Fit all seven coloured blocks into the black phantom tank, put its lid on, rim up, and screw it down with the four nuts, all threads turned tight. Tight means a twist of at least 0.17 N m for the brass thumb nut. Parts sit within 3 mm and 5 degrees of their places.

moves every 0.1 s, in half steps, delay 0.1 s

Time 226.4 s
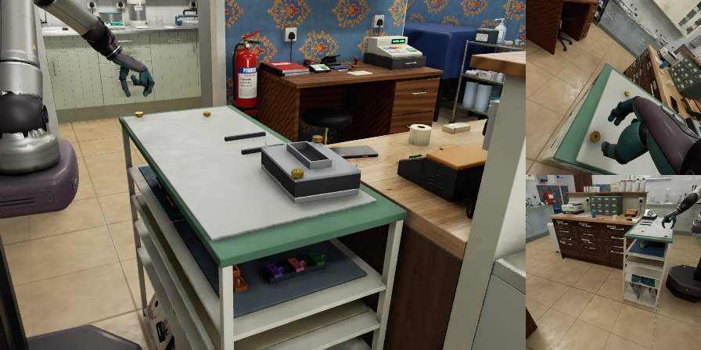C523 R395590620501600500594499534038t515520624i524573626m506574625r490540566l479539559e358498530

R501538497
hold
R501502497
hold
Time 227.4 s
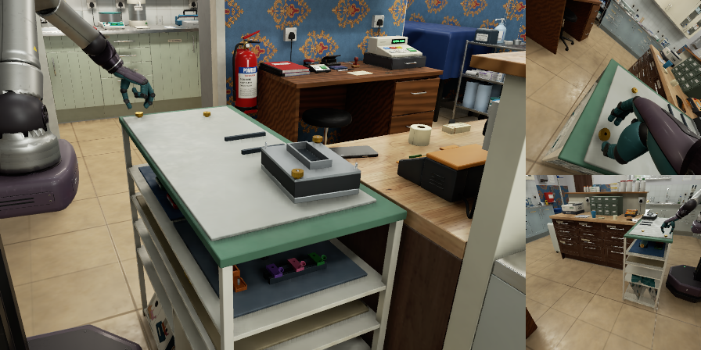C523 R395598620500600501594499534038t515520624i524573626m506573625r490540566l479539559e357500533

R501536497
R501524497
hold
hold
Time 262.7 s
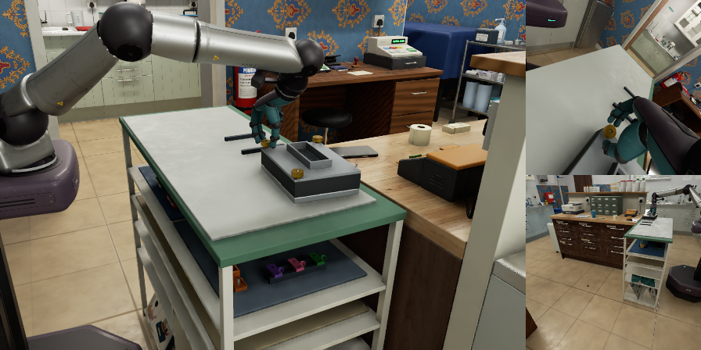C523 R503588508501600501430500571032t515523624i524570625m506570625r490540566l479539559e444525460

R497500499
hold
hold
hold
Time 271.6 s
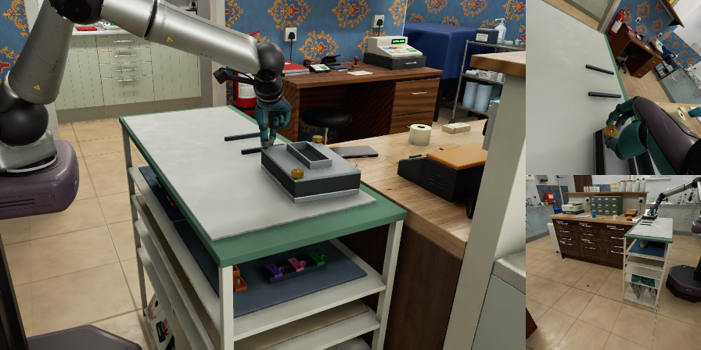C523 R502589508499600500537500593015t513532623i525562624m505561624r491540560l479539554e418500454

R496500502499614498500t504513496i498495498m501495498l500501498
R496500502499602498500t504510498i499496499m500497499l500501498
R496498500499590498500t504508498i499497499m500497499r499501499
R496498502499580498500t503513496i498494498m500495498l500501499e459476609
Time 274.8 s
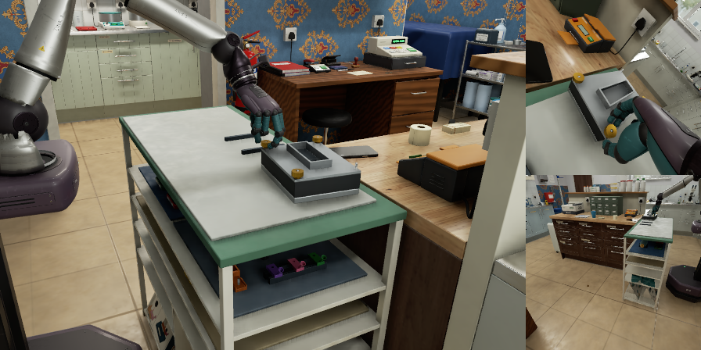C523 R502589509499600500586501448031t515524624i524570625m506570625r490540563l479539558e402490504

R498498496501410497500r500500502
R498496496502418499500r500500502
R500496496502424499500
R500496496499426498500e522502403
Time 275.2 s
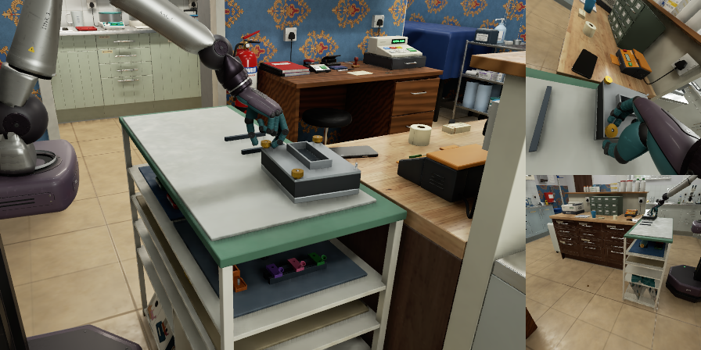C523 R502589509499600500600501501032t515524624i524570625m506570625r490540565l478539559e403487488

R503496496499426498500e527508408
R501496497502422499500e533518402
R502496499503420501500
R501496497503414501500
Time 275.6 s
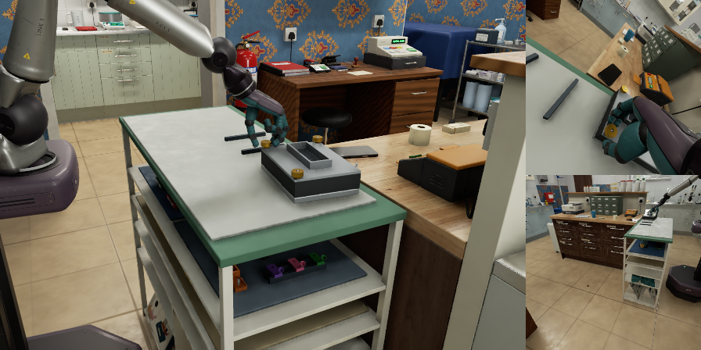C523 R502589509500600498590501544032t515524624i524570625m506570625r490540566l478539559e408490471

R502496499503400501500
R502496499504386500500
R503496496504378500500
R503496496503376501500
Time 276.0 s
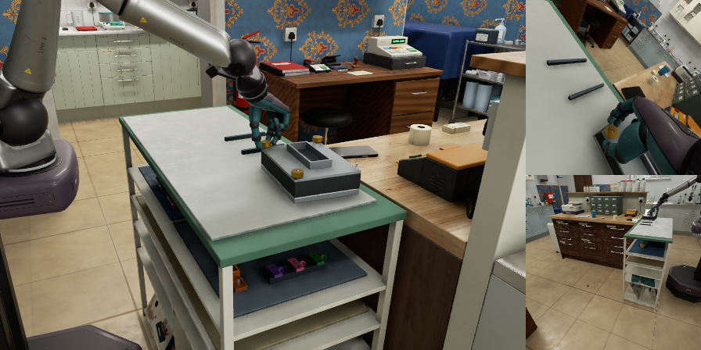C523 R502589509500600499548501588032t515524624i524570625m506570625r490540566l478539559e419500454

R500496496503374501500
R501498497501374502500
R501500497501374502500
R499502498499378503500
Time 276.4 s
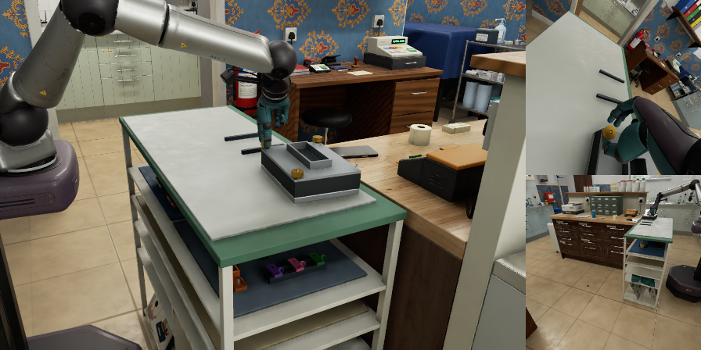C523 R503588509502600500475501597032t515524624i524570625m506570625r490540566l478539559e435517452

R499502498499388503500
R497502499499404503500
R497500499499438503500
hold
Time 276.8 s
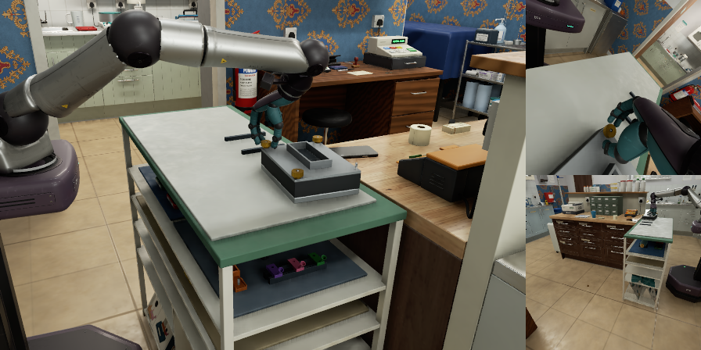C523 R503589509501600500422501562032t515524624i524570625m506570625r490540566l478539559e446527462

hold
hold
hold
Rt500503500i500496500m500495500
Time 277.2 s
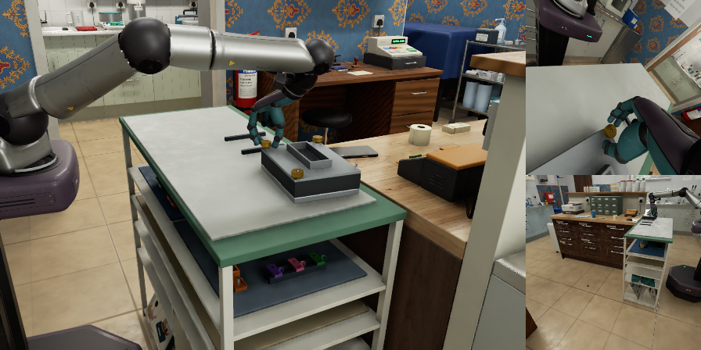C523 R503589508500600500417500556032t515524624i524570625m506570625r490540566l478539559e447528463

R497498499500502500500
R497498499500504500500i500496500m500495500
R497498499500506500500t500503501i500496500m500496500
R497498499500514500500
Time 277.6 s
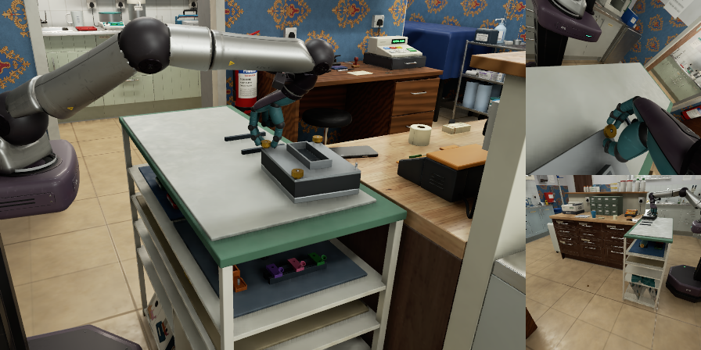C523 R503589509500600500418500558023t515527624i524565625m506565625r490540566l478539559e447528462

R499500498500526500500t500503500i500497500
R499500498500554500500t501507498i499497499m500497499
R498500496500580500500t502519494i498491497m500491496r500500498l501500498
R496498497502606499500t504529489i497485495m499486494r500500497
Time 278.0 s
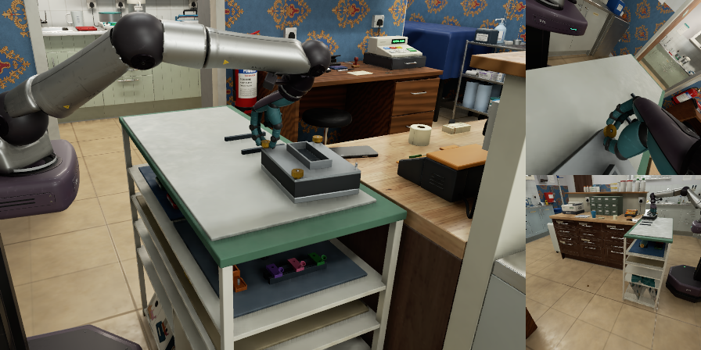C523 R503589509500600499437501578018t514530624i524564625m506563625r490540565l479539559e442523457

R496498497502622499500t504530487i497484494m499485493l501500497
R495496498502630499500t505531486i497483493m499485493r500500497
R495496498502632499500t505528488i498484494m500487494r500500497l500500498
R496498500502632499500t506526490i498485495m500489495l500500498
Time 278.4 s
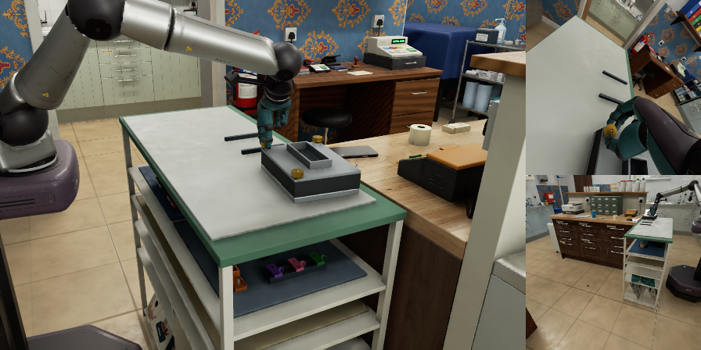C523 R502589508500600499507501600015t513532623i523563625m505561624r490540562l479539556e427508450

R496498500502632499500t506522492i498488496m501490496r500500497l500500498
R496498500499624498500t505518494i498490497m501492497l500501498
R494498501499616498500t504514496i499492498m501494498r500501497l500501498
R494498501499604498500t504511497i499493498m500495498l500501498
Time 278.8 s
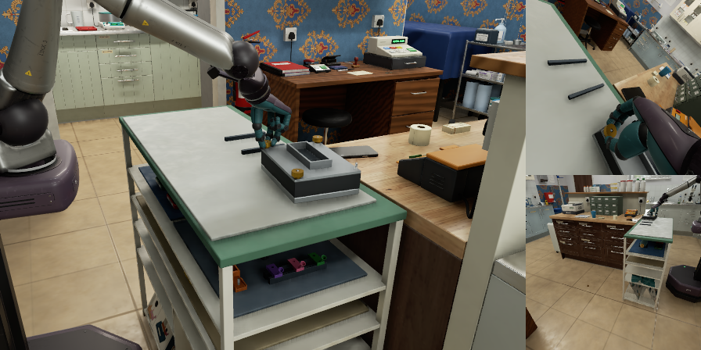C523 R502589508499600499574501567017t514531624i524563625m506562625r490540559l479540553e412493463

R494498501501592497500t504509497i499494498m500496498l500501498e450462617
R495498503501582497500t504508498r500501499e461476608
R496498502499576498500t504512496i498492497m500494497l500501499e469486601
R496498502500576500500t504520493i498488496m499490496r499501499e475494600
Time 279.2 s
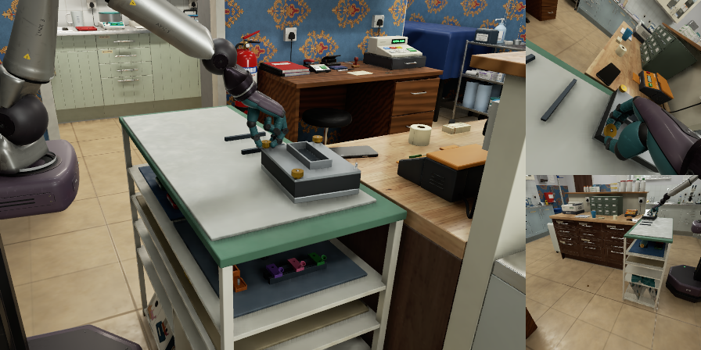C523 R502589508500600500598500520018t514531624i524564625m506562625r490541557l478541551e405488482

R497498504500576500500t504525491i498485495m499488495r499501499
R497496504499578498500t505528488i497483494m499486494r499501499
R497496504497590499500t505528488r500501499e492518602
R499496503497608499500t506527489m500487494
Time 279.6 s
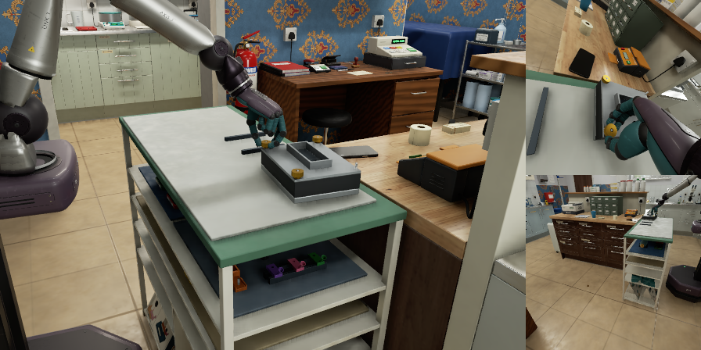C523 R502589508499600501596501473015t514532623i524564625m505561624r490542556l478542551e402489499

R499496503497622499500t506525490m500488495
R501496502497630499500t505524491i498484495m501490496r500501500
R502496504497632499500t504521492i499488496m501492496
R502496504497634499500t504518494i499489497m501493497
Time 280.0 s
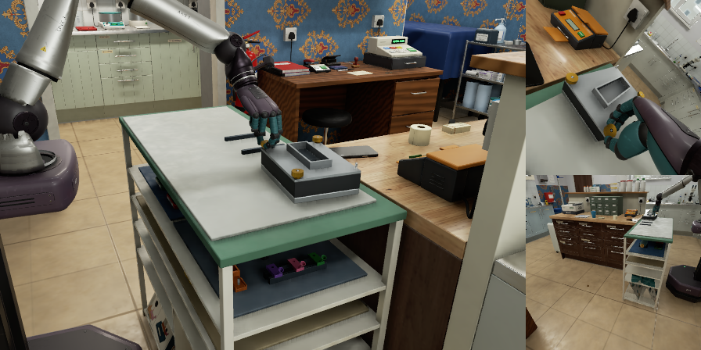C523 R502589509500600501551501414016t514531624i524563625m506561624r490543556l478542551e407497516

R502496504498632501500t504515495i499492497m500495497
R501498502498632501500t504512497i498493498m500495498
R503498501501624502500t504510497i498494498m500495498
R502498499501614502500t505513496i498491497m500494497
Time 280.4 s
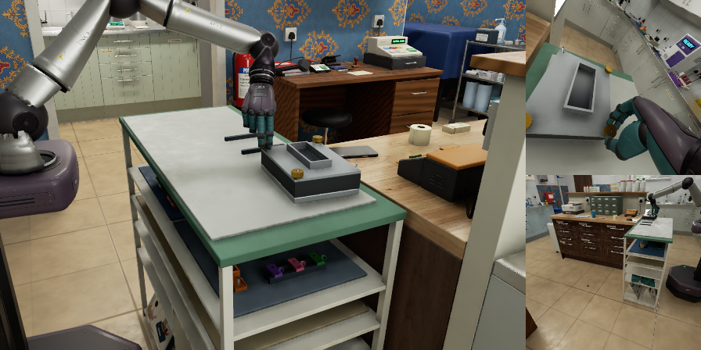C523 R502589509501600500474500403017t513531624i524564625m506563625r490543556l478542551e422513524

R500498500501582502500t505516495i498490497m499492497
Rt505520493i498488496m499490496
R500496500500494500500t502510497i499494498m500495498
R500496500500450500500t500499500i500501500m501501500
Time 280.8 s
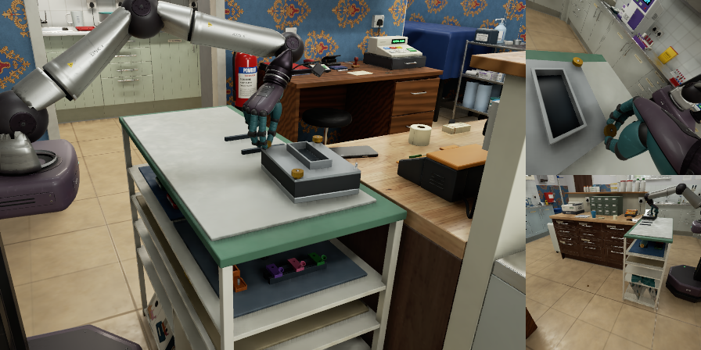C523 R502589509500600500444500417017t514531623i523564625m505562624r490543556l478542551e430519523

R500494500500414500500t500497500i500503500m501503500
R499494498500392500500t500495500i500504500m501505500
R497494499500380500500t500496500e414416481
R496496500498374501500
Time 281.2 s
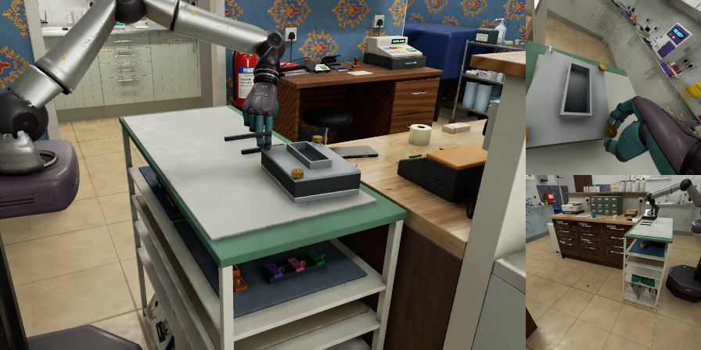C523 R503589509500600501498501400026t514527623i524568625m507567625r490543556l478542551e417508523

R496496500497374499500t501498500i500501500m500502500r500498503l500499503
R496498500497374499500i500501500r500499503
R496498500500374500500t501498501r500498506l501498506
R495498498500374500500m500501501l500499503
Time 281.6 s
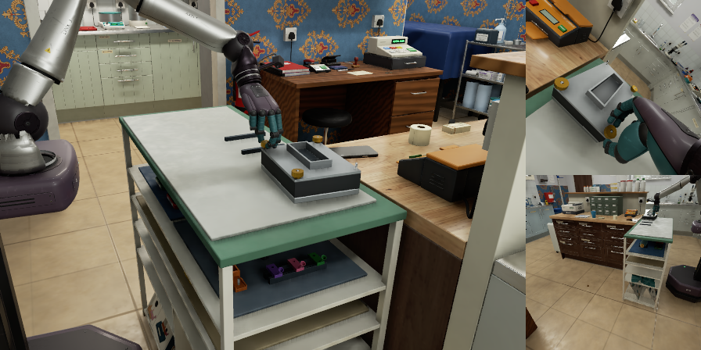C523 R502589509499600500567500426030t514525624i524569625m507569625r490542560l478540554e405495513

R496498497499382498500l500500503
R496498497501398497500r500500502l500500502
R496498497501410497500r500500502
R498498496501418497500r500500502
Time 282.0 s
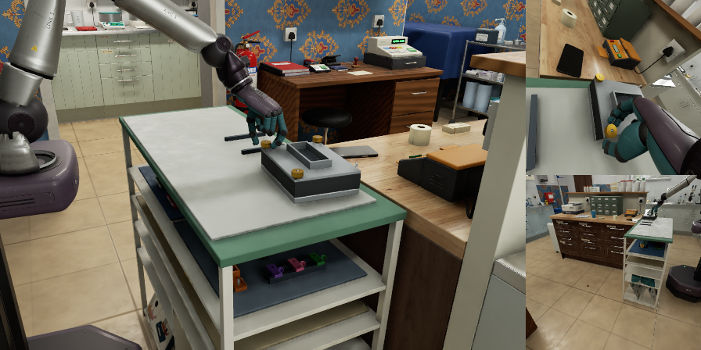C523 R502589509499600500598501482031t514524624i524569625m507570626r490541564l478540558e402488497

R500496496499422498500r500500502l501500501
R500496496500424500500e522502399
R501496497500426500500e527508403
R501498497502422499500l500499501e532516400
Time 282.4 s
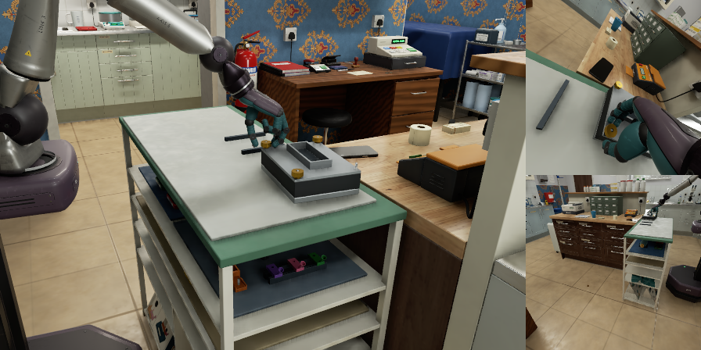C523 R502589509499600499596501528031t514524624i524569625m507570626r490541565l479540559e405488480

R502496499502418499500
R501496497504414500500
R502494499504400500500
R499496498503388501500
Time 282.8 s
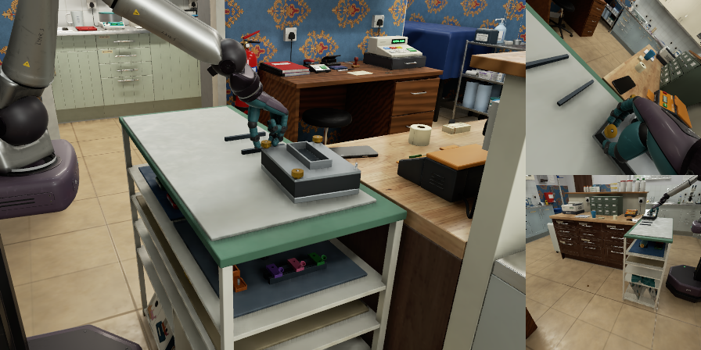C523 R502589509500600499570501572031t514524624i524569625m507570626r490541565l478539560e413494462

R501496497503378501500
R501496497503374501500
R501498497503374501500
R499500498503374501500
